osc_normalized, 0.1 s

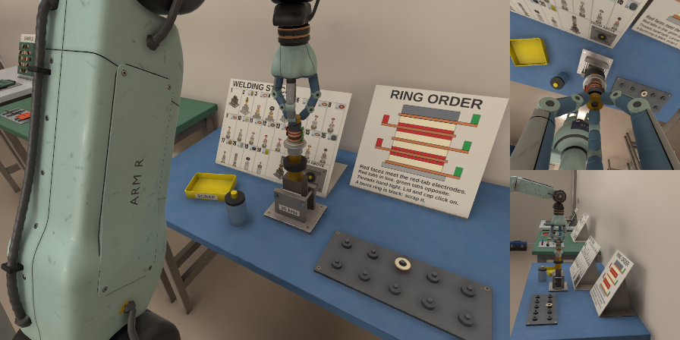R 483 51 294, 0 -1 -100, -20 -98 1, 19, tips 0 -18 146, 15 9 146, -16 8 146. Base. Camera -42 -220 559, 66 50 -57, 55 -83 -8

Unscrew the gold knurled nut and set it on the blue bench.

[0.000, 0.000, 0.000, 0.001, -0.001, 0.331, 0.94, 0.000, 0.000, 0.000, 0.000, 0.000, 0.000, 0.000, 0.000, 0.000, 0.000, 0.000, 0.000]
